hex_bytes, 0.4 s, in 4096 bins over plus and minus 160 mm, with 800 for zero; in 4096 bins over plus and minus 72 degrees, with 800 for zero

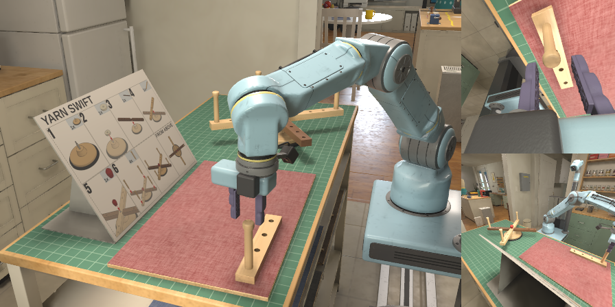R 35 413 676, -1 100 0, -88 -1 48, 35. Base. Camera 551, -1 40 92, 100 2 0

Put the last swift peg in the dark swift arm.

80781BA03800800800822800800800
